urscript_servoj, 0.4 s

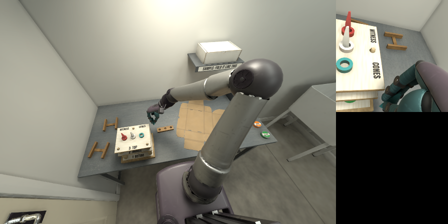R joints 35 29 49 114 24 34 -67, 432 161 197, -21 9 -97, 50 87 -3, 0, tips 15 39 124, 23 52 126, 6 52 125, -10 41 57, -22 42 51. Torso joints 726. Base. Camera 17 140 786, 62 -11 -78, -17 -98 0
servoj([0.6081, 0.5094, 0.8566, 1.9958, 0.4225, 0.5905, -1.1671])
rq_move(255)
set_thumb([0.015, 0.039, 0.124])
set_index([0.023, 0.052, 0.126])
set_middle([0.006, 0.052, 0.125])
set_ring([-0.010, 0.041, 0.057])
set_little([-0.022, 0.042, 0.051])
set_torso([0.726])
set_base([0.000, 0.000, 0.0000])

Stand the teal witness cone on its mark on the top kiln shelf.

servoj([0.5912, 0.2725, 0.9944, 2.0905, 0.5751, 0.6527, -1.0085])
set_thumb([0.016, 0.048, 0.121])
set_index([0.022, 0.047, 0.124])
set_middle([0.006, 0.049, 0.123])
set_ring([-0.010, 0.042, 0.056])
set_little([-0.021, 0.041, 0.051])
set_base([0.000, 0.000, -0.0001])
